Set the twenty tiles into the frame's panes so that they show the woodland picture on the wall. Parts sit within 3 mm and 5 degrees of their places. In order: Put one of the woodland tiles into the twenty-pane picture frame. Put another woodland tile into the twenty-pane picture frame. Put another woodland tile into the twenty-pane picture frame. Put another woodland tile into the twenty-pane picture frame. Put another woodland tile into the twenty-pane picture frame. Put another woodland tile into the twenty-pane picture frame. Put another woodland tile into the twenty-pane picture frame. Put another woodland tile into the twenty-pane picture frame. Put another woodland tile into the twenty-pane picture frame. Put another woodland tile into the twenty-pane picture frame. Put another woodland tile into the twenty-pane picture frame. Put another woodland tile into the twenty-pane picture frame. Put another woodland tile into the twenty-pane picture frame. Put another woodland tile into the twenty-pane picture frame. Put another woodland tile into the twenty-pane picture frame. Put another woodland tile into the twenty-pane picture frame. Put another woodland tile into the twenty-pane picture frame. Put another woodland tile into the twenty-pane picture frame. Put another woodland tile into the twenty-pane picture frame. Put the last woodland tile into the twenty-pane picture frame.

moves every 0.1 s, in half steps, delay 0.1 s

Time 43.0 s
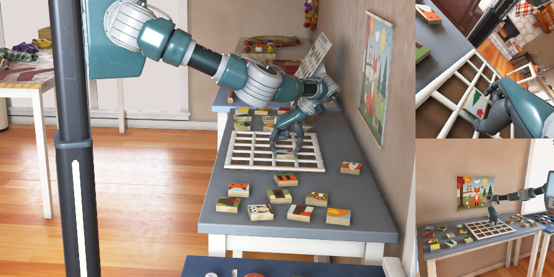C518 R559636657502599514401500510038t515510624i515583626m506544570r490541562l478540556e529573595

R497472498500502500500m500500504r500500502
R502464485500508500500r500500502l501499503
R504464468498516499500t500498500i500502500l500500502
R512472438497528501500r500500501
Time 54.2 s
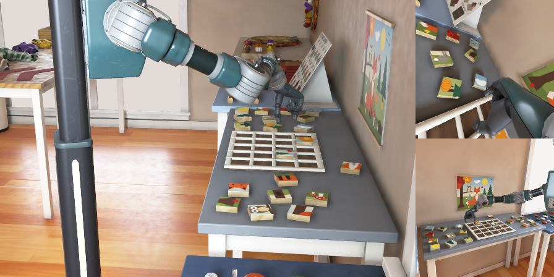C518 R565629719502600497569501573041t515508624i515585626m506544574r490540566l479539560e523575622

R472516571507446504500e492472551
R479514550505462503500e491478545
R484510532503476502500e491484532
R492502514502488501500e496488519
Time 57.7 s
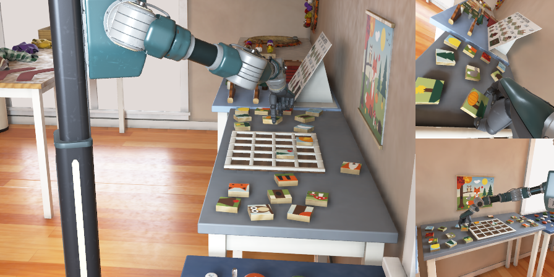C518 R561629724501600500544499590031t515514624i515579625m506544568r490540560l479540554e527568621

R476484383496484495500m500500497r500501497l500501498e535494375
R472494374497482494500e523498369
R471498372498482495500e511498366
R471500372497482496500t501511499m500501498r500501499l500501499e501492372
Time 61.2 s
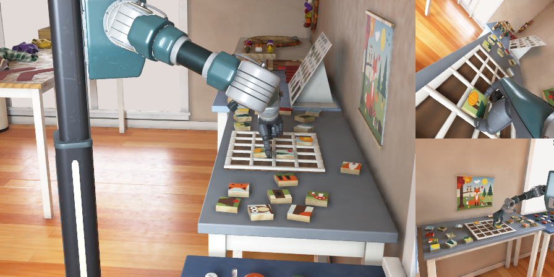C518 R545637656513599499509500600034t514513624i515580625m506545563r490543556l478541551e522565556

Rt500497500i500502500
Ri500502500
Rm500499503r500499502l500499501
Rm500499506r500496503l501497503
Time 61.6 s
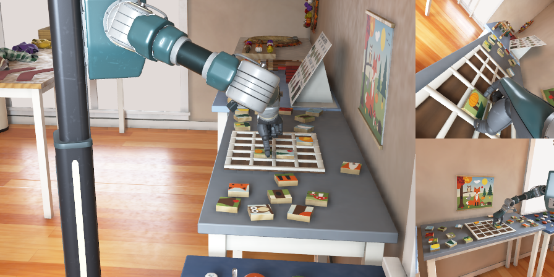C518 R545637656513599499509500600038t514510624i515582625m506544563r490543556l478541551e522565556

Rm500500507r500499505l501498505
Rm500500506r500499503
R497496501m500500506r499501505l500500503
R497484501t500501500r500499505
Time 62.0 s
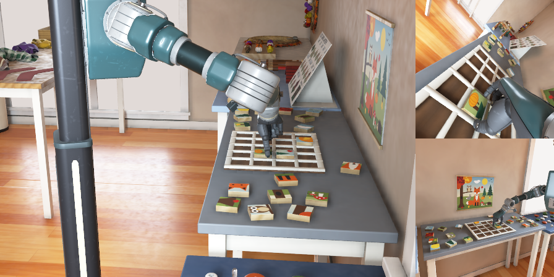C518 R545637656513599499509500600038t515510624i515582625m506544571r490541561l479539556e522565556

R498472499r500499505l500500502
R502464488500508500500
R509464468500520500500t500498500i500503500l501500502
R517472436501540503500
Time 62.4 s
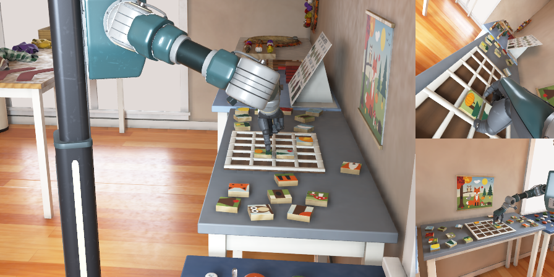C518 R546630653513599498516500599037t515511624i515583625m506544574r490540566l479539558e521562552

R524482408500556504500l500500502
R529490390502566505500l500500501
R533494383502570505500
R535500380502572505500e445478435
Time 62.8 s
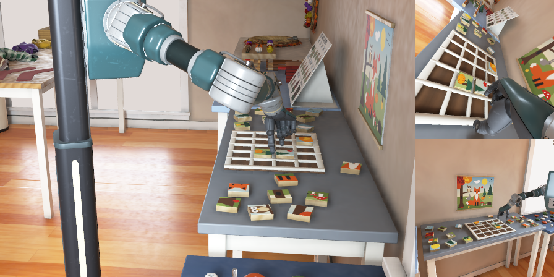C518 R551627630508600495558500581040t515509624i515585625m506544574r490540566l479539559e509561537

R535500380503574504500e447474443
R535500380503574502500e449474448
R533500379505574503500
R534500377505574503500
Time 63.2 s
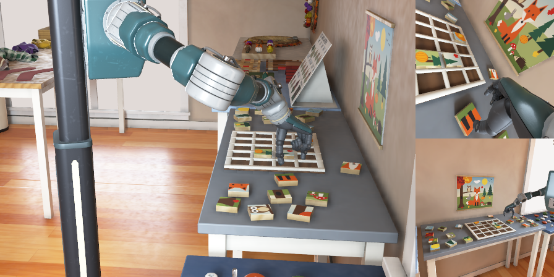C518 R558627604502600496592499539041t515509624i515585625m506544574r490540566l479539559e498555526

R533504379503574502500
R532512385503570502500
R528518397504562500500
R521518418503548499500
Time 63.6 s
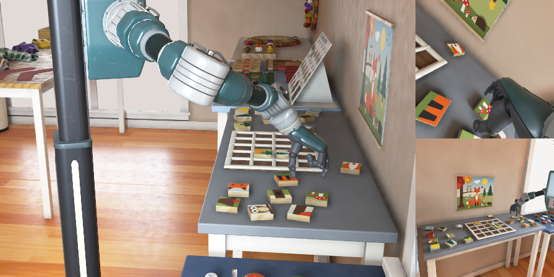C518 R565630579500600500599500490041t515509624i515585625m506544574r490540566l479539559e492552521

R513514443501534498500
R507508472500520500500
R500504491
hold
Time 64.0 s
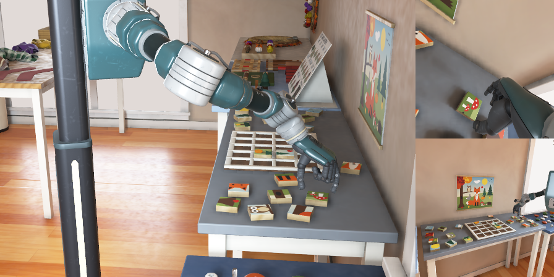C518 R567632571500600501596500473041t515509624i515585625m506544574r490540566l479539559e491552521

hold
hold
R498518503498502499500
R497538505498504499500t500503500i500497500
R497540505t500505500i500495500
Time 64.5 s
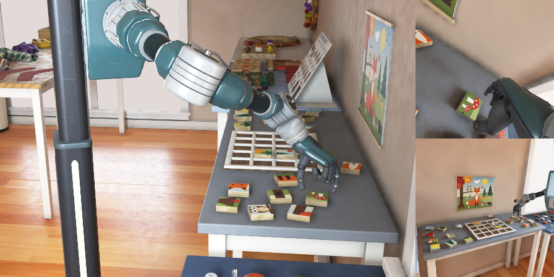C518 R567635571500600500596500472041t515509624i515585625m506544574r490540566l479539559e492554522

R499528502
R497514501t500504500i500495500
Rt500503500i500495500
Rt500503500i500499500
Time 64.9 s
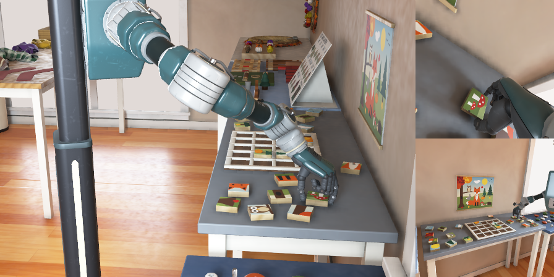C518 R567640571500600500596500471034t515513624i515580625m506544574r490540566l479539559e493556523

Rt501502500i501497500
Rt501507499i501493499m500500498r500500498l500500498
Rt501509499i501490499m500500497r500500497l501500497
R499496502m500500497
R499480502t500511499i500489499m500500497r500500497l501501497
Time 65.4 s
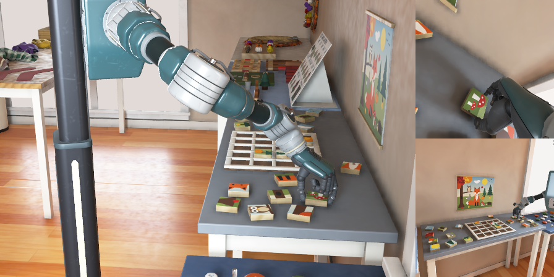C518 R567640571500600500596500471032t515514624i515579625m506544571r490540564l479539557e493556523

R498460503500498500500i501489499m500500497r500500497
R491446516500492500500m500500497l500500498
R482444536500480500500m500500497r500500497l500500498
R467454567497462501500e501484498
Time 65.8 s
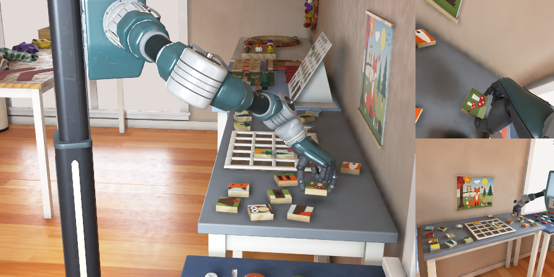C518 R565630575500600500598500478032t515514624i515578625m506544568r490540561l479540554e491552521

R455470596496446500500t501511499m500500497r500500497l500501498e510492503
R446484617496434500500
R441492623494428499500m500500497r500501498l500501498
R439496626494426499500
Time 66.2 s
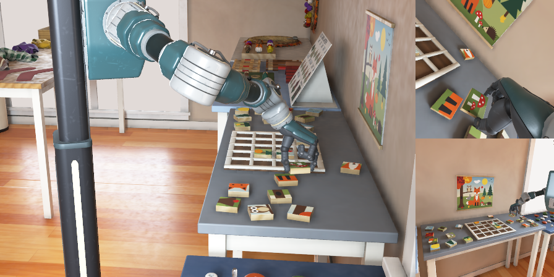C518 R556626597501600495597500523032t515514624i515578625m506544565r491540558l479541552e495553523

R439498626497426498500
R439498626497426496500m500501499r499501499l500501499
R439498626497428496500e549526548
R437498625496428495500e556522559
